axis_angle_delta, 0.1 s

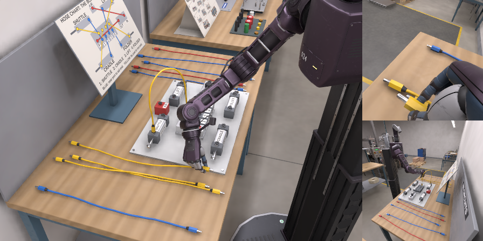R 402 -38 919, -40 15 -90, 49 87 -7, 3, tips 13 28 104, 13 50 105, 6 38 53, -8 36 46, -18 35 42. Base. Camera 656 779 1839, -16 -75 -64, -98 21 -1

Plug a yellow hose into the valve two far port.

position: -1.4 2.1 3.0; rotation: 0.72 -0.56 0.41 4.9; gripper: 0.0; thumb: 0.2 1.4 -0.4; index: 0.2 -1.2 -0.4; middle: 0.0 0.0 0.0; ring: 0.0 0.0 0.0; little: 0.0 0.0 0.0
base: 0.0 0.0 0.0
